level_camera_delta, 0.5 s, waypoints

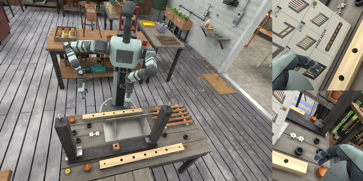R -299 956 898, 28 96 3, -11 6 -99, 60, tips 13 4 105, 20 75 105, 5 76 105, -8 34 55. L 55 1021 910, -2 98 19, 2 -19 98, 60, tips 13 -3 105, 20 -76 106, 5 -76 105, -8 -34 55. Base. Camera 1814, 10 68 73, 99 -15 0

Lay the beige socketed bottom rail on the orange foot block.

R598613442514460529501t500499500i500501500m500500500r500500500 L537592487504470497500t500500500i500500500m500500500r500500500 B500500500
